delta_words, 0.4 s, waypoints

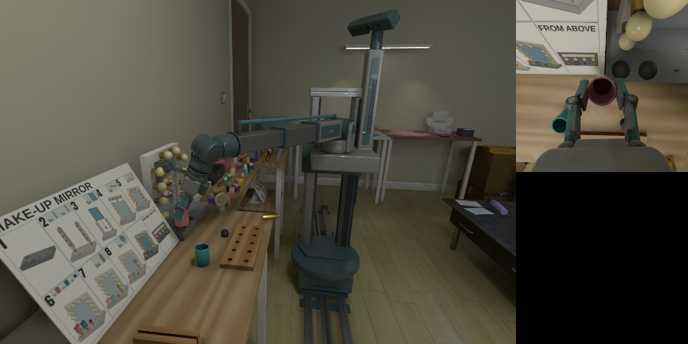R -241 380 795, -41 91 4, 10 0 99, 41. Base. Camera 492, 0 29 96, 100 -1 0

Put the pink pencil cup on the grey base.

R left 23 down 24 away 47 ccw 12 tipleft 1 close 6 B500500500
